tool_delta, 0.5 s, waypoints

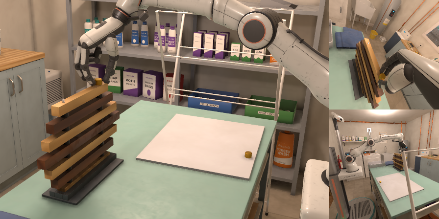R -201 353 1238, 0 100 0, -93 0 -36, 26, tips 21 43 176, 34 90 178, 9 90 178, -14 57 94, -31 55 85. Base. Camera 664, 1 34 94, 100 -2 0

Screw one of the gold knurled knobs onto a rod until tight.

R500500500500500501488t500505500i500493500m500493500r500500500l501501499 B500500500
